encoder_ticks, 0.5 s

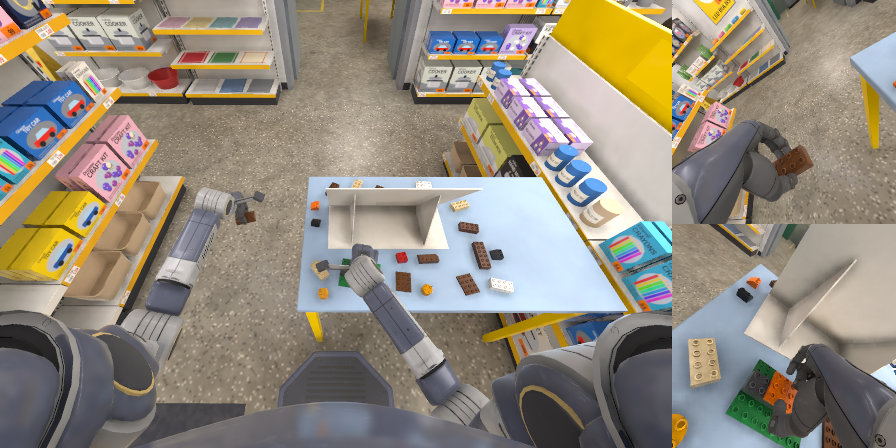R joints -10 -2 -23 93 -27 -63 47, 420 -64 800, 0 0 -100, 99 -15 0, 24, tips 16 20 107, 16 74 107, 7 43 74, -10 41 66, -21 39 60. L joints 48 34 -59 72 13 -58 28, 585 313 844, -1 0 -100, -96 -28 1, 25, tips 15 -26 124, 24 -66 125, 7 -67 125, -10 -43 56, -22 -41 51. Torso joints 664. Base. Head 0 56. Camera 104 1 1513, 56 0 -83, 0 -100 0
1939,2020,1788,3102,1739,1330,2586,24,16,20,107,16,74,107,7,43,74,-10,41,66,-21,39,60,2592,2437,1374,2866,2191,1392,2366,25,15,-26,124,24,-66,125,7,-67,125,-10,-43,56,-22,-41,51,664,0,0,2048,2049,2685

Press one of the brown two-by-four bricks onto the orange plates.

1859,1921,1968,3266,1868,1345,2328,24,16,20,106,16,74,107,7,43,73,-10,41,66,-21,39,60,2713,2333,1309,3010,2214,1371,2202,10,20,-61,110,21,-48,118,6,-50,118,-11,-43,55,-21,-41,51,664,0,0,2048,2049,2684
